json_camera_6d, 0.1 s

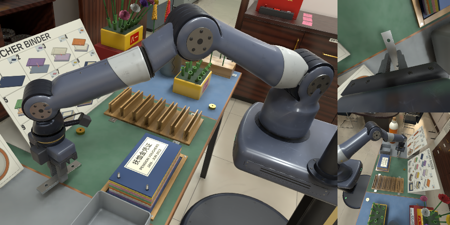R -275 155 711, -7 80 59, 82 39 -43, 21. Base. Camera 621, 11 -81 -58
{"arm": {"position": [-0.275, 0.155, 0.711], "rotation": [0.570, -0.451, 0.687, 0.818, 0.385, -0.426], "gripper": 0.021}, "base": [0.000, 0.000, 0.000]}

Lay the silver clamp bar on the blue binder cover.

{"arm": {"position": [-0.238, 0.137, 0.704], "rotation": [0.759, -0.361, 0.542, 0.650, 0.482, -0.588], "gripper": 0.000}, "base": [0.000, 0.000, 0.000]}
